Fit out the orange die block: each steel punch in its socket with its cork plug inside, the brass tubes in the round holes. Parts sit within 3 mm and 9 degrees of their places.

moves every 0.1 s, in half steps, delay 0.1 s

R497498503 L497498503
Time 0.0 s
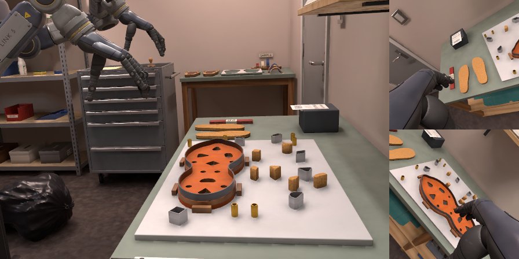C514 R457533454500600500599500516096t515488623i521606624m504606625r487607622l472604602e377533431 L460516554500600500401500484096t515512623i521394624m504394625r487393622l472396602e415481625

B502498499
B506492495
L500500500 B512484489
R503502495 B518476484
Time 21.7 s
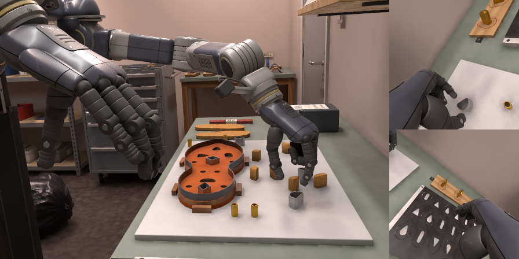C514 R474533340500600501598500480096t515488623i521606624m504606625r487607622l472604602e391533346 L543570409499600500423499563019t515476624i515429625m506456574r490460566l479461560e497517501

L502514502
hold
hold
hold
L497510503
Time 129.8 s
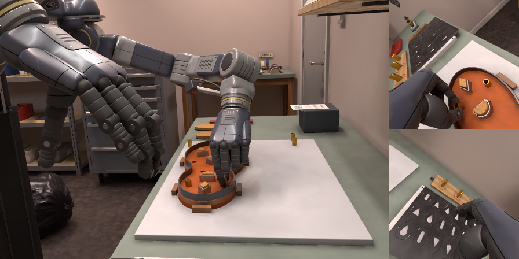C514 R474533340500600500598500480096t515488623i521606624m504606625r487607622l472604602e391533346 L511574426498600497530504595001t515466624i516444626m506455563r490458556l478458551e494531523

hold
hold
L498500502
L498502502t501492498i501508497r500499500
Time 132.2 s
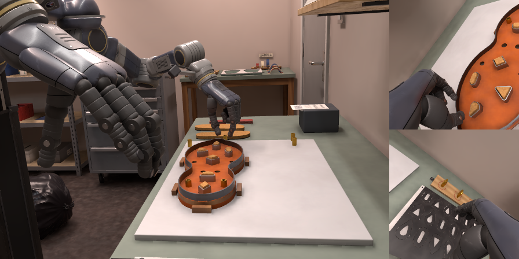C514 R474533340500600500598500480096t515488623i521606624m504606625r487607622l472604602e391533346 L518567500501600499415502552011t515472625i515434625m507457574r490460566l478461560e452534580

L508504592502454502500
L506512572502464502500
L503520542500478502500
L502522516
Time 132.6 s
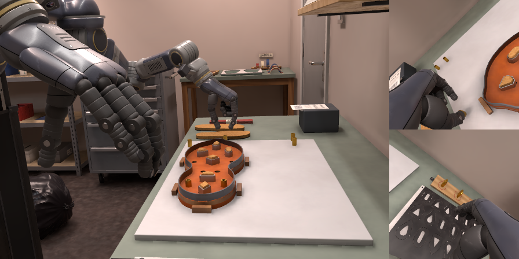C514 R474532340500600500598500480096t515488623i521606624m504606625r487607622l472604602e391533346 L520569518500600499402500522011t515472625i515434625m507457574r490460566l478461560e443537582

L498514502502498500500
hold
hold
hold
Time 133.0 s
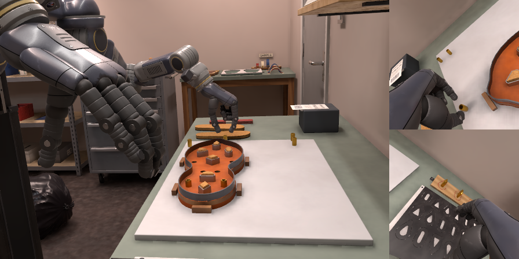C514 R474533340500600500598500480096t515488623i521606624m504606625r487607622l472604602e391533346 L520572519500600500402500520011t515472625i515434625m507457574r490460566l478461560e442538581

L498510502
L498520502
L498520502
L498516502t500495500i500503500e496500501
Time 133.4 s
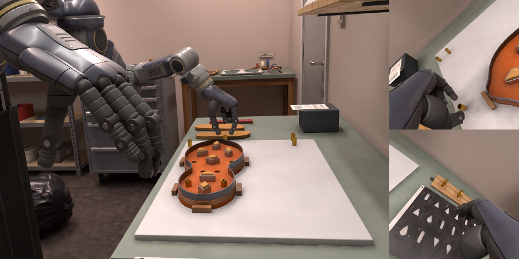C514 R474533340500600500598500480096t515488623i521606624m504606625r487607622l472604602e391533346 L520575519500600500402500520011t515472625i515434625m507457574r490460566l478461560e441540581

L498510500t500494500i500504500e498498500
L498506500i500504500
Lt500495500i500505500
Lt500495500i501504500
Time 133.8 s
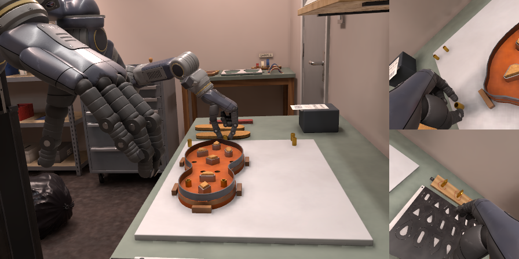C514 R474533340500600500598500480096t515488623i521606624m504606625r487607622l472604602e391533346 L520577519500600500402500520004t515466625i515438625m507457574r490460566l478461560e440540581

Lt500495500i501505500
Lt500498499i500502499
L498496500t501494498i501506498m500500499r500500498l501499499
L498482500t501490496i501510496m500500497r500500497l501500497
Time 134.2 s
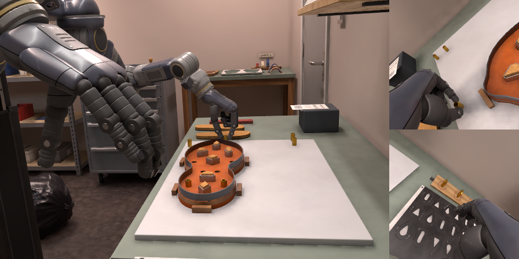C514 R474533340500600500598500480096t515488623i521606624m504606625r487607622l472604602e391533346 L520577519500600500402500520001t515464625i516440625m507457574r490460566l479461560e440539581

L498466500
L496456493500504500500m500500497r500500497l501500497
L493454479500510502500m500500497r500500497l501499497
L487466452501522504500m500500497
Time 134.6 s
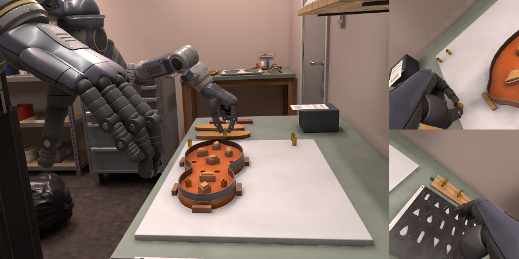C514 R474533340500600500598500480096t515488623i521606624m504606625r487607622l472604602e391533346 L519569518500600500403500522000t515463624i516441625m507457571r490460563l479461556e445535582

L481484422501534506500m500500497r500500497l500500498e561478488
L473494399504542507500m500500497l500500498e577478477
L470498386504548509500e590482461
L467500380504550509500m500500497r500499497l500499498e594484446
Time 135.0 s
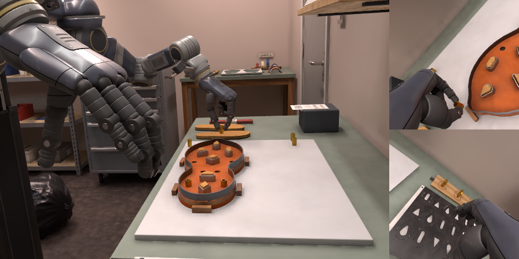C514 R474532340500600500598500480096t515488623i521606624m504606625r487607622l472604602e391533346 L515566499495600503412494548000t515463624i516441625m507457567r490460559l479460554e461531576

L467500378504552507500e594484434
L467498378506552507500e592482424
L467498380505550505500m500499498r500499499l500499499e587480411
L468500386505548505500e575482405
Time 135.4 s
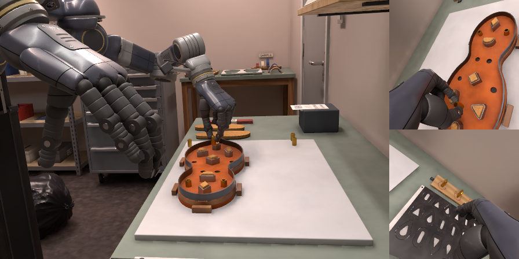C514 R474532340500600500598500480096t515488623i521606624m504606625r487607622l472604602e391533346 L508566472491599511438486578000t515463624i516441625m507456565r490459557l479459552e482527560

L471502396507544505500e563486404
L475506415505536503500r499499499e543492417
L480514437502528502500e525498439
L489522468500516500500
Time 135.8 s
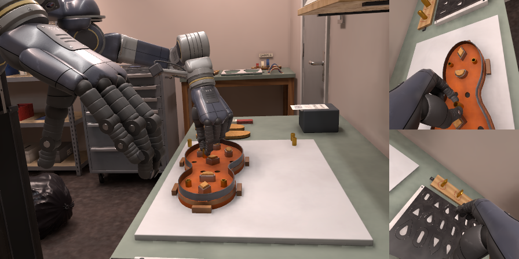C514 R474533340500600501598500480096t515488623i521606624m504606625r487607622l472604602e391533346 L503567451493598518465480592000t515463624i516441625m507455563r490458556l478459551e492524541

L494526493
L498516502
hold
hold
